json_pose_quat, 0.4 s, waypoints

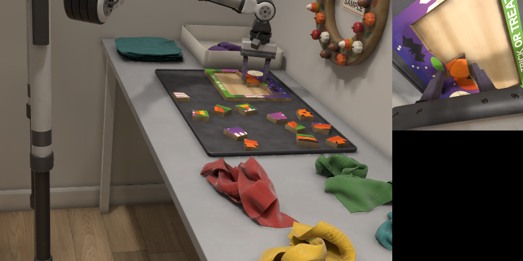R 808 206 41, 0 0 -100, -95 30 0, 56. Base. Camera 53 -1532 663, 29 87 -41, 96 -27 11
{"arm": {"position": [0.808, 0.206, 0.041], "rotation": [0.000, 0.592, -0.806, 0.000], "gripper": 0.056}, "base": [0.000, 0.000, 0.000]}

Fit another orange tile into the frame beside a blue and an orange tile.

{"arm": {"position": [0.830, 0.104, 0.067], "rotation": [0.000, 0.752, -0.659, 0.000]}}
